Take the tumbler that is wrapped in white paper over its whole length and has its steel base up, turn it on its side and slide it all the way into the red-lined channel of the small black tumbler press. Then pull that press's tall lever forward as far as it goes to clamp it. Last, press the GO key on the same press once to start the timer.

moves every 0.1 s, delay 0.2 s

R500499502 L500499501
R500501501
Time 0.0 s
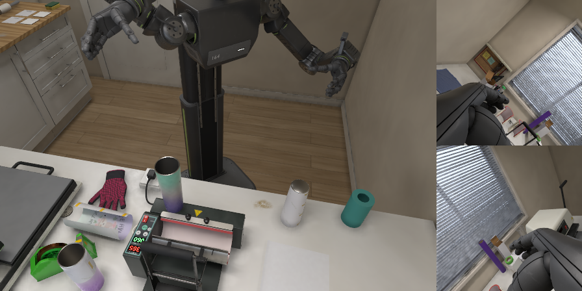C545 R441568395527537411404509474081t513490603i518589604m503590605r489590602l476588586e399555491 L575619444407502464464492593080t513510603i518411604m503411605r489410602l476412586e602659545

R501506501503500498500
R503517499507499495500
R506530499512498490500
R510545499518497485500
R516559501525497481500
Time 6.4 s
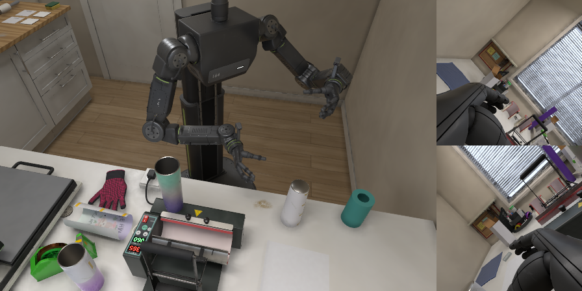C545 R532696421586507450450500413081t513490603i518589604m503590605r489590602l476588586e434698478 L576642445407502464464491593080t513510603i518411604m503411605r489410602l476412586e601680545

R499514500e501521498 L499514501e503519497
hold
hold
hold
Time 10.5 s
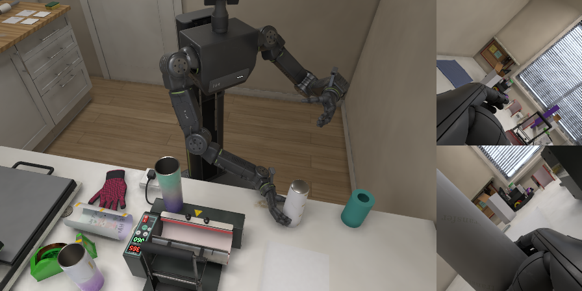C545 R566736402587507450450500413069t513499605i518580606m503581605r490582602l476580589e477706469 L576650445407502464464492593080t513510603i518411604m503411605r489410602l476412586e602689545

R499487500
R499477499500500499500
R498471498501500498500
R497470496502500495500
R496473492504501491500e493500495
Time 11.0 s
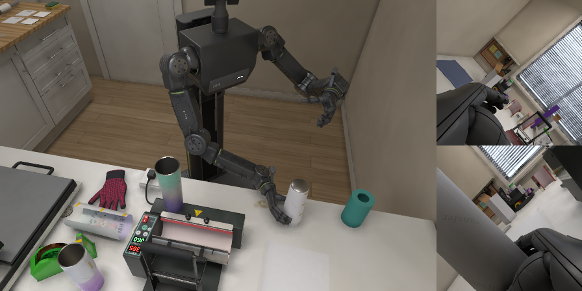C545 R566733402586508450450500413069t513499605i517580606m503581605r490582602l476580589e475706469 L576650445407502464464491593080t513510603i518411604m503411605r489410602l476412586e602689545

R494479487506501486500e496498493
R493486483508502482500e499497492
R492492481510502479500e501496493
R491496479510502478500
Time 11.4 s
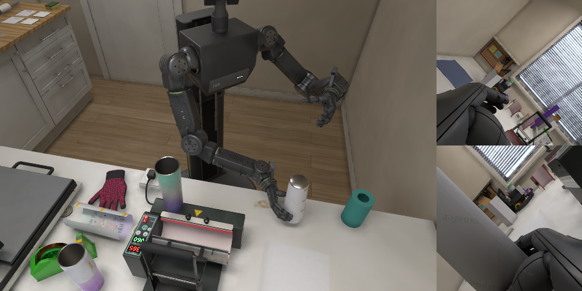C545 R565725400587503450450507414069t513499605i517580606m503581605r490582602l476580589e472707468 L576650445407502464464492593080t513510603i518411604m503411605r489410602l476412586e602689545

R491498479511502477500
R491498479511502477500
R491498478511502477500
R491498478511502477500
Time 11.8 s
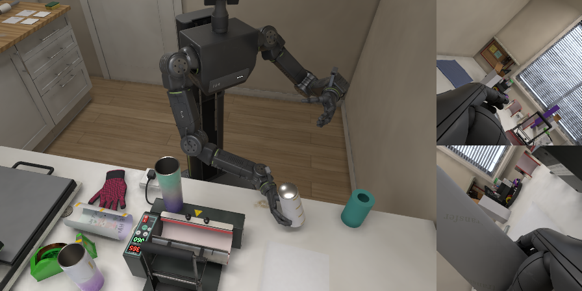C545 R563723393585488448452528417069t513499605i517581606m503581605r490582602l476580589e472705466 L576650445407502464464492593080t513510603i518411604m503411605r489410602l476412586e602689545

R491498478511503477500
R491498479511502478500
R491498479511502478500
R491498479511502478500
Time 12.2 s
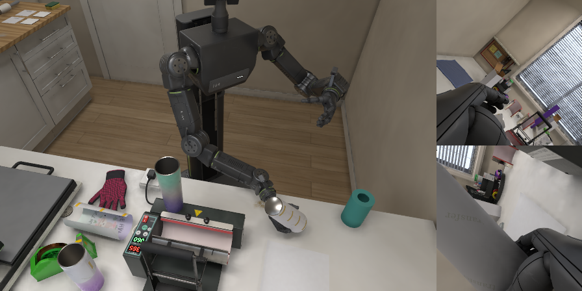C545 R560722386579474444461549422069t513499605i517581606m503581605r490582602l476580589e474704464 L576650445407502464464491593080t513510603i518411604m503411605r489410602l476412586e602689545

R492498480511504478500
R492497480511505478500
R493496482512507479500t498531498r500495500e510493493
R493496484513508481500
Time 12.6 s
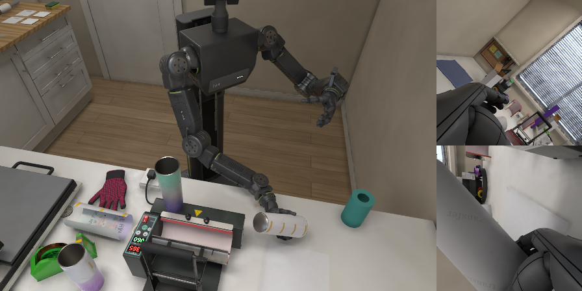C545 R557721379569463438473566430069t514500605i517581606m503581605r490582603l476580589e475703462 L576650445407502464464491593080t513510603i518411604m503411605r489410602l476412586e602689545

R493496485513511483500
R494495486514512484500
R494495487514513484500
R494495487515513484500t497530498i501482501m501492500r500494501
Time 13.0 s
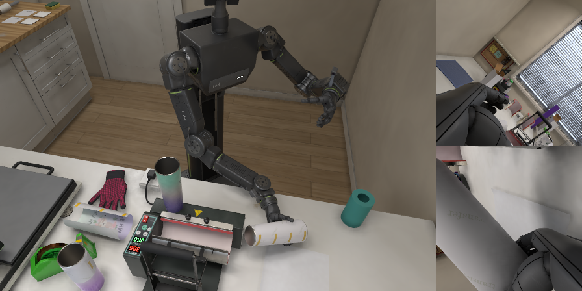C545 R555720373555458428484580442069t514500605i517581606m503582605r489582602l476580589e478701461 L576650445407502464464491593080t513510603i518411604m503411605r489410602l476412586e602689545

R494494487515514484500e517490496
R494494487515514485500e515488491
R494495488514513485500e513487489
R494494489513512486500t496530498r501495500e511486488
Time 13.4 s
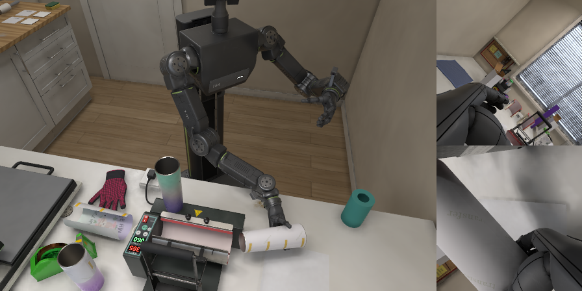C545 R552719368536462415492590457069t514500605i517581606m503582605r489582602l476580589e484699461 L576650445407502464464491593080t513510603i518411604m503411605r489410602l476412586e602689545

R495495491510510489500e509487489
R496495493508508492500e507489490
R497497496505505495500
Rt496530498r500493501
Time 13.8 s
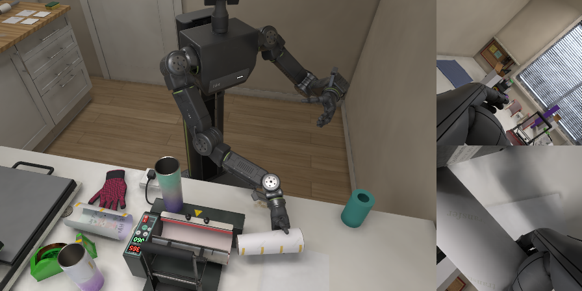C545 R550718364519471406502596471069t514500605i518581606m504582605r489582602l476580589e487695458 L576650445407502464464492593080t513510603i518411604m503411605r489410602l476412586e602689545

hold
hold
hold
hold
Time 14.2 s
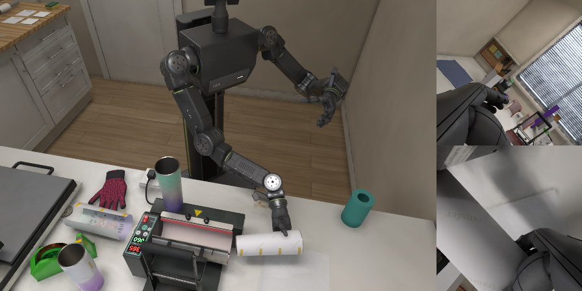C545 R550718363513475404506597475069t513500605i518581606m504582605r489582602l476580589e488694456 L576650445407502464464491593080t513510603i518411604m503411605r489410602l476412586e602689545

R496499498500501501500
R494499495500502502500
R489500491499503503500
R486500489499504504500
R481501488498506504500
R478501489498507503500
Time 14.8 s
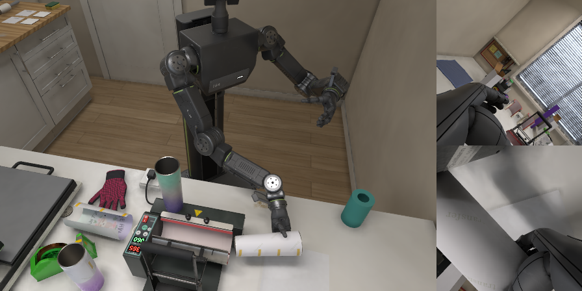C545 R548718361512475404504597475069t513500605i518581606m504582605r489582602l476580589e488693455 L576650445407502464464492593080t513510603i518411604m503411605r489410602l476412586e602689545

R475502490498509503500
R474502492498509502500
R473501493498510502500
R472501494498510502500t495529498i500482502r501494501l501499501
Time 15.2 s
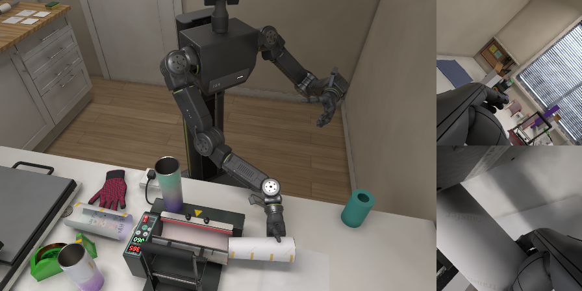C545 R542719357506473404499596473069t513500605i518581606m504582605r489582602l476580589e488692454 L576650445407502464464491593080t513510603i518411604m503411605r489410602l476412586e602689545

R471501496498510502500
R471501497498510501500
R471501498498510501500
R471501499498509501500
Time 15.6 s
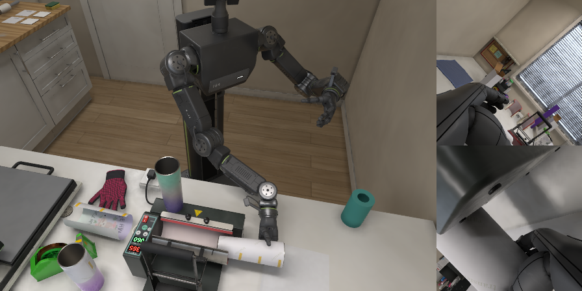C545 R534720355496471404494596471069t512500605i518581606m504582605r490582602l477581590e487692453 L576650445407502464464491593080t513510603i518411604m503411605r489410602l476412586e602689545

R472501499498509502500e492501496
R474501499498508501500t498530498i500483501m500493500r501495500l499498501e493500496
R478500499499507501500e495499495
R483500499499506501500
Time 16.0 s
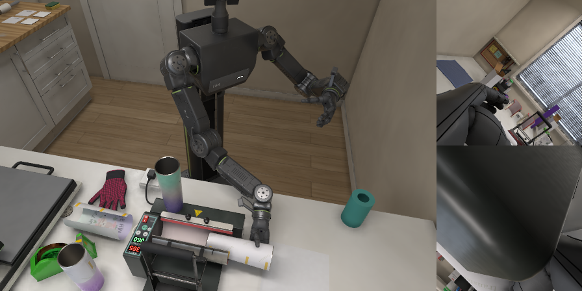C545 R524721354487469406490595470069t511499605i518581606m504581605r490582603l477580590e484694453 L576650445407502464464491593080t513510603i518411604m503411605r489410602l476412586e602689545

R489499500
Rt499530498r500494501
hold
hold
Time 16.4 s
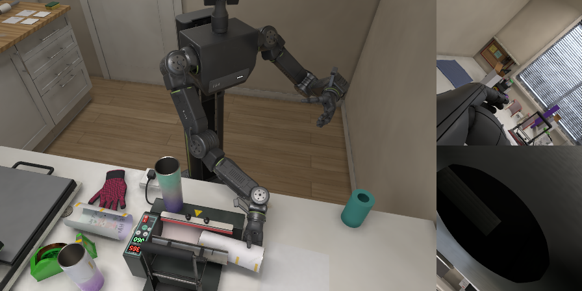C545 R518721354481468407488594470069t512499605i518581606m504582605r490582602l476580590e482694452 L575650445407502464464492593080t513510603i518411604m503411605r489410602l476412586e602689545

hold
R500499502500500500500t498522500i500487502m500494501r500496500l500499500
Rt499507501i500496501m500498500r500499500
R500500504t500499500i500501500m500501500r500501500l500501500
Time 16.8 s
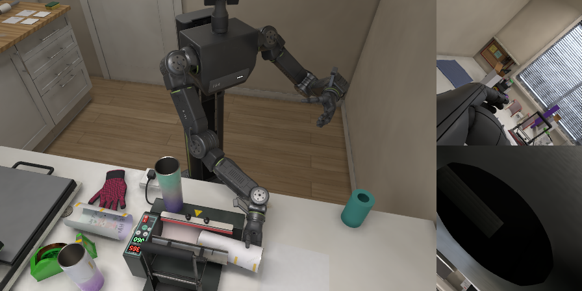C545 R518721354480467408487594469069t513500605i517581606m504582605r490582603l476580590e482694452 L576650445407502464464491593080t513510603i518411604m503411605r489410602l476412586e602689545

R500500504t499499500m500502500r500502500
R501500505t498499500i500501500m500503500r500503500
Rt499498500i500501500m500503500r500503500l500504498
R501499504t499495499i500503500m500506500r500505500l500506497
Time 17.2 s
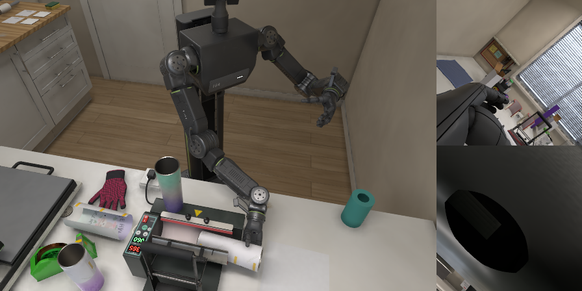C545 R518721355480467408488594469074t514497605i517583605m503583606r489583603l476579590e482694452 L576650445407502464464492593080t513510603i518411604m503411605r489410602l476412586e602689545

R500499503t500494499i501504499r500505500
Rt500495499i501504499l500506497
R499499502l500505497
Ri500502499l499505497
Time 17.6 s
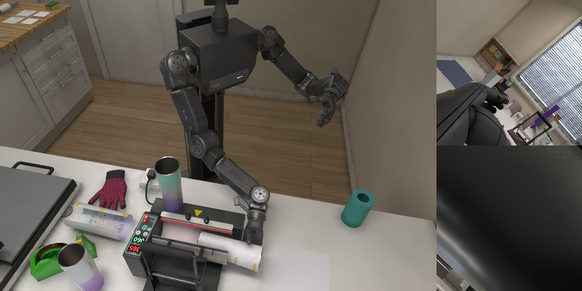C545 R519721355480467407487594469081t513492604i518588604m503589606r489589603l477583589e482694453 L576650445407502464464491593080t513510603i518411604m503411605r489410602l476412586e602689545

Rt500499500
Rl499503498
Ri500501500
hold
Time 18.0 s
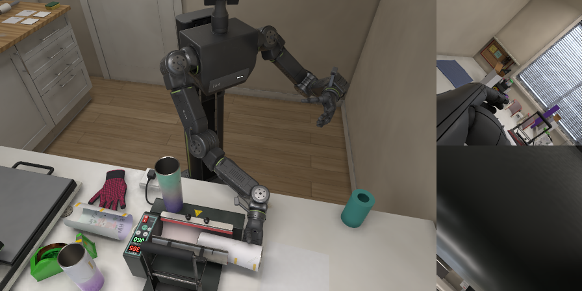C545 R519721356480468407487594470081t513490603i518589604m503589606r489590602l477585587e482695453 L576650445407502464464491593080t513510603i518411604m503411605r489410602l476412586e602689545

R499499501
R499500502
R499502503i500499500
R501504505
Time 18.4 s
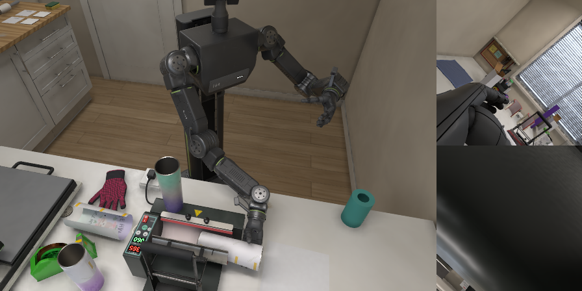C545 R519721356480467407487594469081t513490603i518591604m503589606r489590602l477585587e482695453 L576650445407502464464492593080t513510603i518411604m503411605r489410602l476412586e602689545

R503505508
R507507514
R512508519500500501500
R516507522499499504500
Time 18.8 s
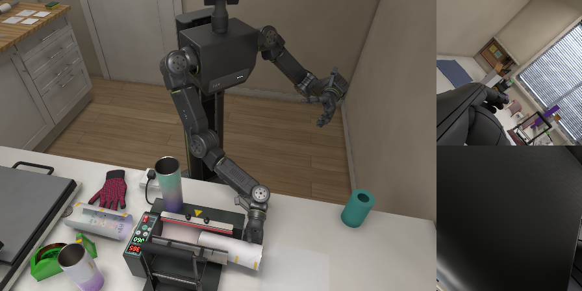C545 R520723357480468407487594470081t513490603i518589604m503589606r489590602l477585587e483695454 L576650445407502464464492593080t513510603i518411604m503411605r489410602l476412586e602689545

R518506524499497507500
R517502522498495512500
R515499520498494516500
R513495516497493520500
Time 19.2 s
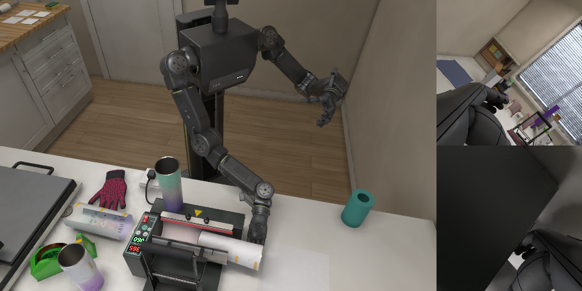C545 R525725364483466407483594469081t513490603i518590604m503589606r489590602l477585587e485696457 L576650445407502464464492593080t513510603i518411604m503411605r489410602l476412586e602689545

R512493514497493522500
R511492513496492523500
R511492513496492524500e494503501
R510492512496492524500
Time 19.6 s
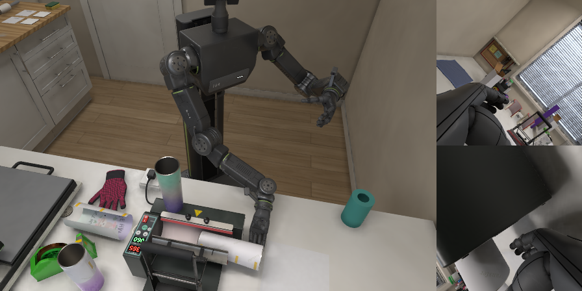C545 R530724369498462408467587464081t513490603i518590604m503589606r489590602l477585587e486698460 L576650445407502464464492593080t513510603i518411604m503411605r489410602l476412586e602689545

R510492512497492524500
R510492512497491524500
R510491512497491524500
R511491513496491524500
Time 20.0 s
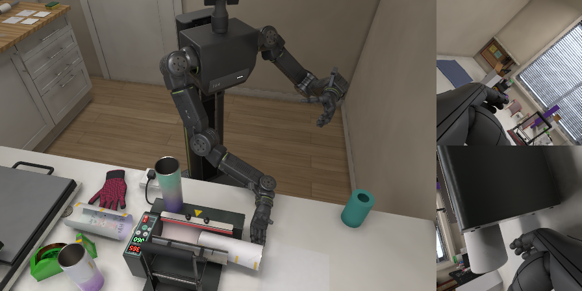C545 R534722373517460410449575458081t513490603i518590604m503589606r489590602l477585587e483699460 L576650445407502464464491593080t513510603i518411604m503411605r489410602l476412586e602689545

R511491512496492524500
R511491512496492524500
R510491512496492524500
R511491512496492523500
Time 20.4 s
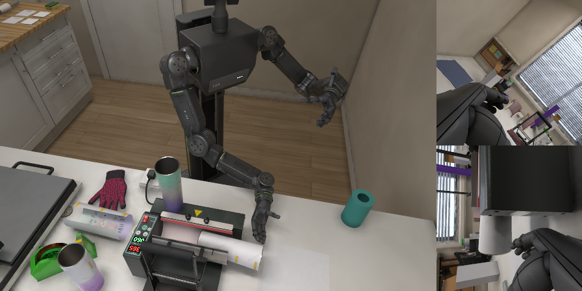C545 R539719376535464414435557450081t513490603i518590604m503589606r489590602l477585587e480701461 L576650445407502464464492593080t513510603i518411604m503411605r489410602l476412586e602689545

R511490512496492523500
R511490512497492524500e486502496
R511490512497491524500e486501495
R509490509497492524500
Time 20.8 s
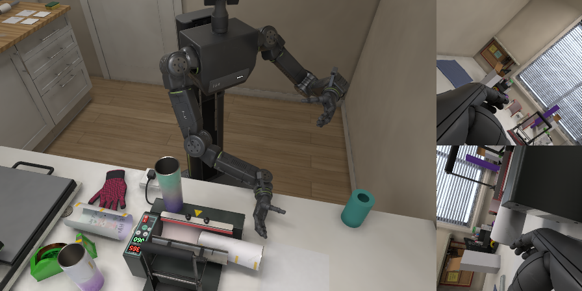C545 R543717380551472419428538442081t513490603i518590604m503589606r489590602l477585587e476702462 L576650445407502464464492593080t513510603i518411604m503411605r489410602l476412586e602689545

R507491505496494524500
R504490499496497524500
R501490494496499524500
R498490489496501524500
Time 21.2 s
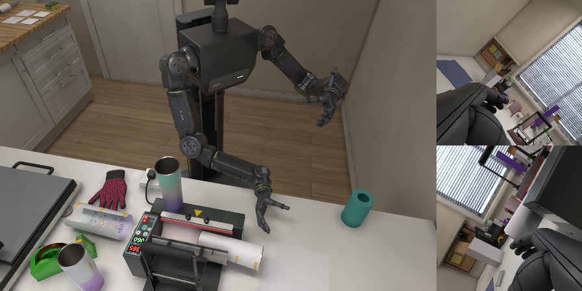C545 R546714383563485424425516435081t513490603i518590604m503589606r489590602l477585587e472703461 L576650445407502464464492593080t513510603i518411604m503411605r489410602l476412586e602689545

R496491486496502525500
R495491484496503525500
R494490483496504525500
R494490482496504525500e500491485
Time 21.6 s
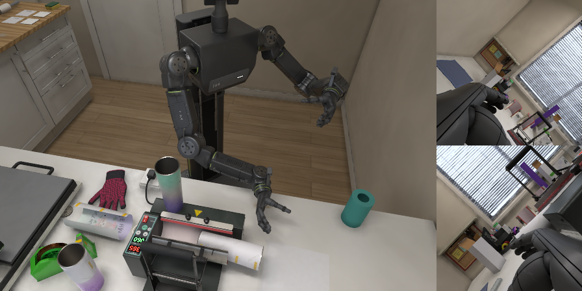C545 R546712379565499424424492436081t513490603i518590604m503589606r489590602l477585587e470702458 L576650445407502464464492593080t513510603i518411604m503411605r489410602l476412586e602689545

R494490482496505525500
R494491482496504525500
R495491483496504524500
R495491483496504524500
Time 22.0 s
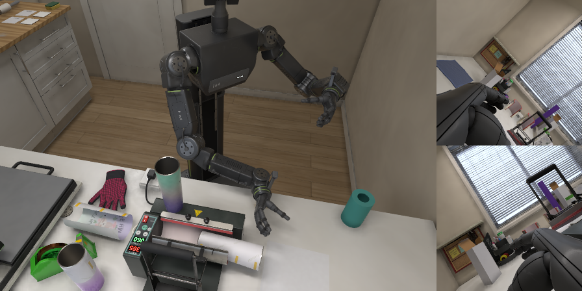C545 R545710374559513420426469440081t513490603i518590604m503589606r489590602l477585587e470699454 L576650445407502464464491593080t513510603i518411604m503411605r489410602l476412586e602689545

R495490483496504525500
R495491482496504525500
R495490482496504525500
R495491483496504525500
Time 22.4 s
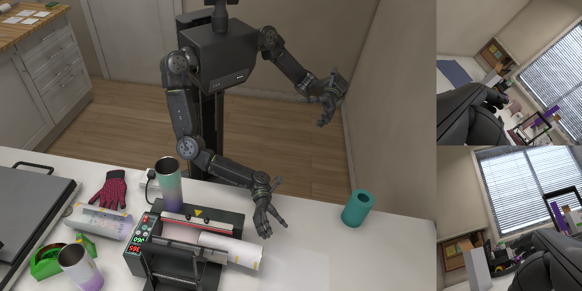C545 R543707368551524417435447445081t513490603i518590604m503589606r489590602l477585587e470697451 L576650445407502464464492593080t513510603i518411604m503411605r489410602l476412586e602689545

R495491483496504525500
R495491483496504525500e504487487
R495491483496504524500e504487487
R495491483496504524500e505487487
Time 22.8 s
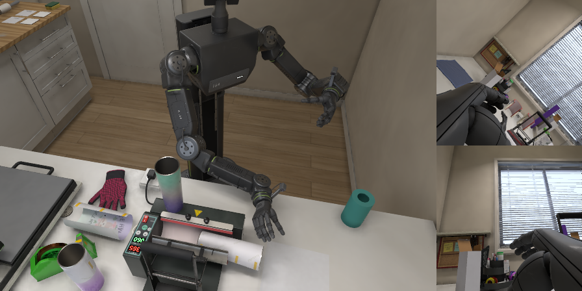C545 R541705362539533414450429450081t513490603i518590604m503589606r489590602l477585587e471694448 L576650445407502464464492593080t513510603i518411604m503411605r489410602l476412586e602689545

R495492482496504524500
R495492483496504525500
R495493483496504524500
R495496484496504522500
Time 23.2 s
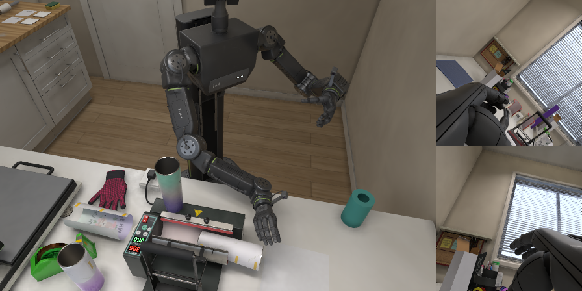C545 R540703356526538411469416455081t513490603i518590604m503589606r489590602l477585587e472690444 L575650445407502464464491593080t513510603i518411604m503411605r489410602l476412586e602689545

R494499486497503518500
R494503489498502513500
R493505493499501508500
hold
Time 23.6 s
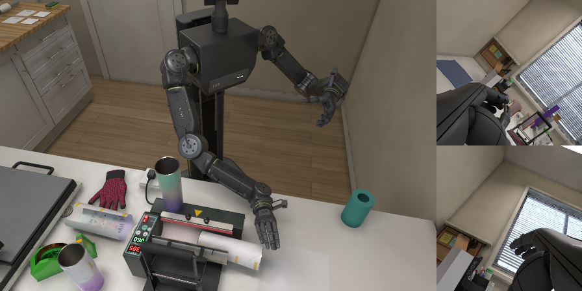C545 R538702351513539409488409460081t513490603i518590604m503589606r489590602l477585587e474687441 L576650445407502464464492593080t513510603i518411604m503411605r489410602l476412586e602689545

R497502499500500502500
hold
hold
hold
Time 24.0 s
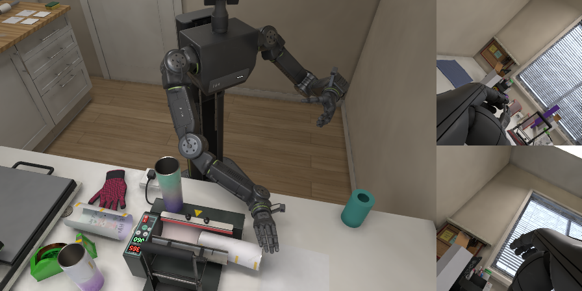C545 R537704349510539408492409460081t513490603i518590604m503589606r489590602l477585587e474686441 L575650445407502464464492593080t513510603i518411604m503411605r489410602l476412586e602689545

R495499501502502501500
R490499501505503502500
R483500501508505504500
R478500501511506505500
R473500500513507506500
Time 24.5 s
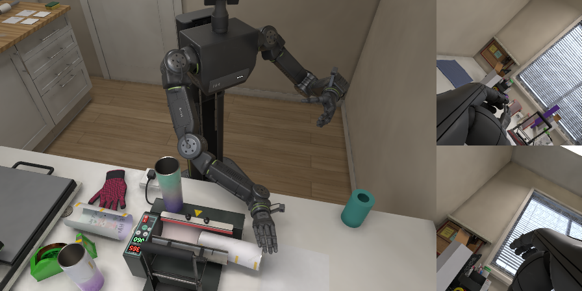C545 R535704349508542409493410458081t513490603i518590604m503589606r489590602l477585587e473687441 L576650445407502464464492593080t513510603i518411604m503411605r489410602l476412586e602689545

R470500501514507506500e476502497
R467499501513507505500
R466499503511506504500t499499500
R466499504
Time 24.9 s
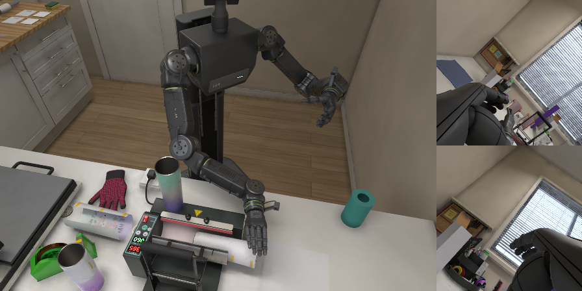C545 R527704349499554416495416446081t514490603i518590604m503589606r489590602l477585587e466688441 L576650445407502464464492593080t513510603i518411604m503411605r489410602l476412586e602689545

R466499505
R466499505t498500500
R466499505
R466499506
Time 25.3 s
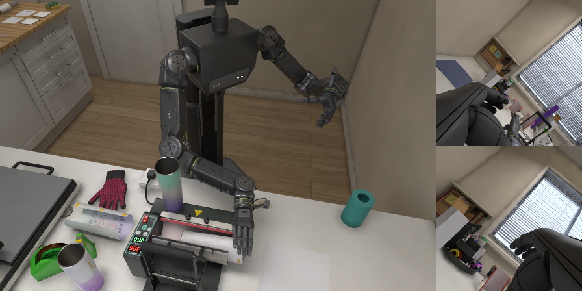C545 R516705351494560420495420440081t514489603i518590604m503589606r489590602l477585587e457689441 L575650445407502464464492593080t513510603i518411604m503411605r489410602l476412586e602689545

R466499506t498500500
R467499506
R470499505t498501500
R475500504t498501500
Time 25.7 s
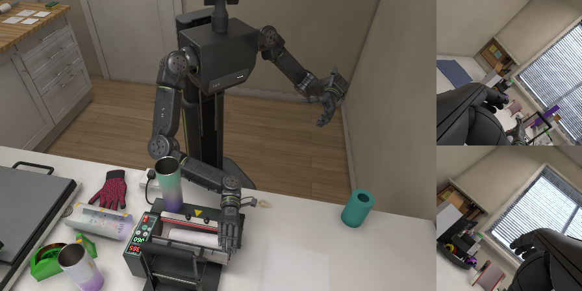C545 R506705352494560420494420440081t513489603i518590604m503589606r489590602l477586587e447690442 L575650445407502464464492593080t513510603i518411604m503411605r489410602l476412586e602689545

R480500503t498501500 L499499501
R487499502
hold
hold
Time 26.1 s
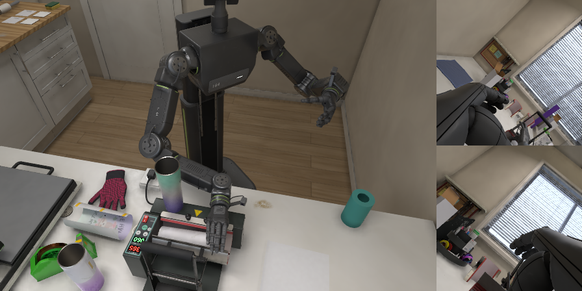C545 R498705353494560420494420440081t512490603i518590604m503589606r489590602l477586587e439689444 L575650445407502464464491593080t513510603i518411604m503411605r489410602l476412586e602689545

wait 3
Rt499499500
R497499501
R495499502
R494499502
R493499503t498501500
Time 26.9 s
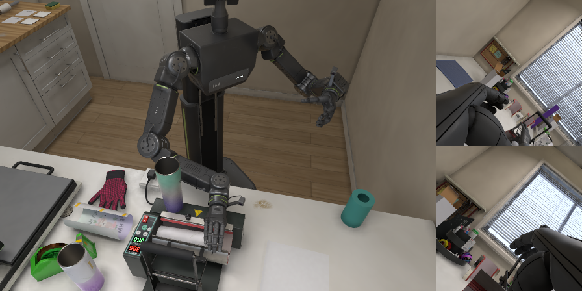C545 R497705353493560420494420440081t513489603i518590604m503589606r489590602l476587587e437689444 L575650445407502464464492593080t513510603i518411604m503411605r489410602l476412586e602689545

R493500502
R493500502
R492499502
R492499502t495500500
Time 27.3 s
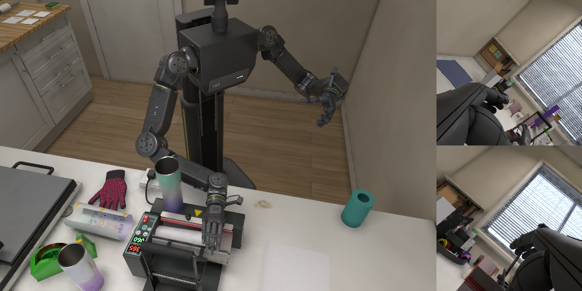C545 R495705354494560420494420440081t514489603i518590604m503589606r489590602l476587586e435689444 L575650445407502464464491593080t513510603i518411604m503411605r489410602l476412586e602689545

R491499502t493500500
R499499501500500500500t491500499
Rt488499499
Rt486498498
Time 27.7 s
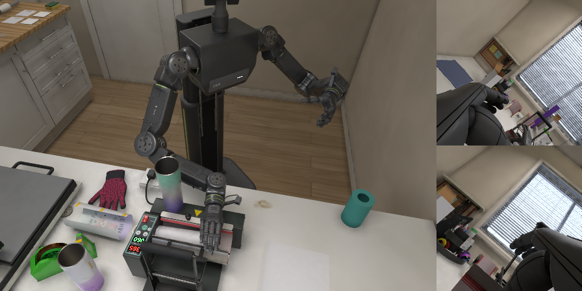C545 R494705354494560420494420440081t520491604i518590604m503589606r489590602l476587586e434688445 L576650445407502464464491593080t513510603i518411604m503411605r489410602l476412586e602689545

Rt486497498
Rt487498498
Rt487497498
hold
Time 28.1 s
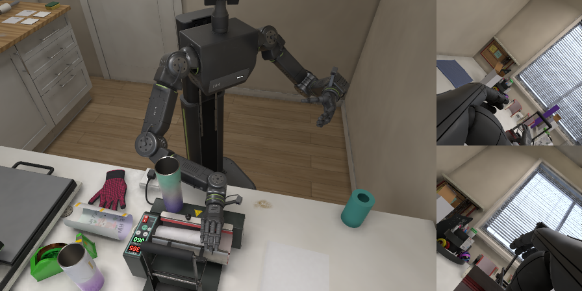C545 R495704354494560420493420440081t516491604i518590604m503589606r489590602l476587586e435689445 L575650445407502464464491593080t513510603i518411604m503411605r489410602l476412586e602689545

R499496501501499502500t487498497
R502491502
R507483503t487499497
R511475503t488500498
